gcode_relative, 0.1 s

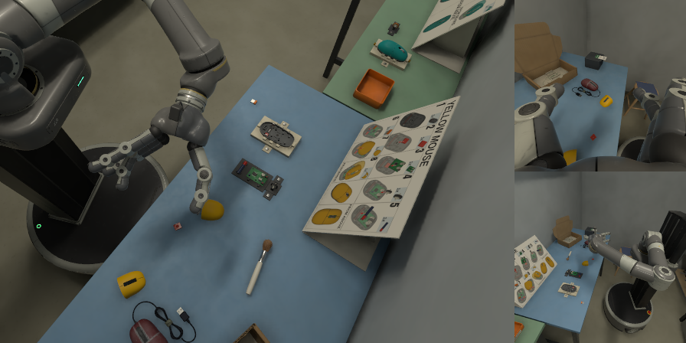R 473 -156 255, -6 -95 -31, -100 5 5, 126, tips 0 -77 176, 30 120 161, 0 72 178, -30 120 161. Camera 660 -359 861, -2 44 -90, 97 22 9

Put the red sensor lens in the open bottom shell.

G91 G1 X-1.0 Y-1.4 Z-25.7 A6.8 B2.8 C1.7 S110.4
M100 (thumb) 0.0 1.5 -0.3
M100 (middle) 0.0 -4.9 -0.4
